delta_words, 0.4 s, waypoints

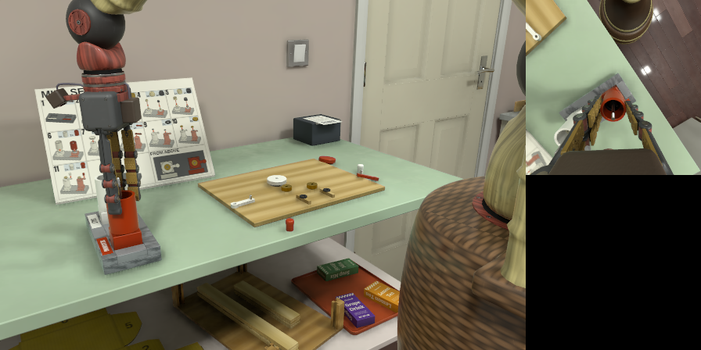R -245 277 694, 1 100 0, -5 0 -100, 46. Camera 1253, -1 33 94, 100 2 0

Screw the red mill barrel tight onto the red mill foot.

R left 1 tipaway 0 open 11
